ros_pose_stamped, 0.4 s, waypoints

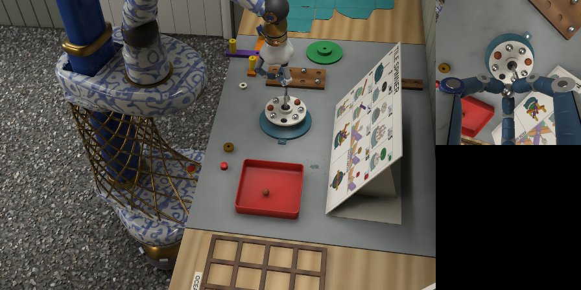R 509 16 176, 0 11 -99, 92 39 5, 15, tips 0 -16 131, 14 7 131, -14 8 131. Base. Camera 983 -1106 1228, -36 58 -73, 89 46 -7
pose: {position: {x: 0.5092, y: 0.0159, z: 0.1764}, orientation: {x: -0.549, y: -0.834, z: -0.047, w: 0.028}}
gripper: {position: 0.0150}
thumb: {thumb_x: 0.0000, thumb_y: -0.0157, thumb_z: 0.1313}
index: {index_x: 0.0136, index_y: 0.0070, index_z: 0.1315}
middle: {middle_x: -0.0135, middle_y: 0.0077, middle_z: 0.1314}
base: {forward: 0.0000, left: 0.0000, turn_left: 0.000}

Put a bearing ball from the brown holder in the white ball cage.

pose: {position: {x: 0.5397, y: -0.0266, z: 0.1163}, orientation: {x: -0.549, y: -0.834, z: -0.048, w: 0.027}}
gripper: {position: 0.0001}
thumb: {thumb_x: 0.0000, thumb_y: -0.0126, thumb_z: 0.1294}
index: {index_x: 0.0074, index_y: 0.0034, index_z: 0.1276}
middle: {middle_x: -0.0071, middle_y: 0.0045, middle_z: 0.1275}
base: {forward: 0.0004, left: 0.0002, turn_left: 0.000}
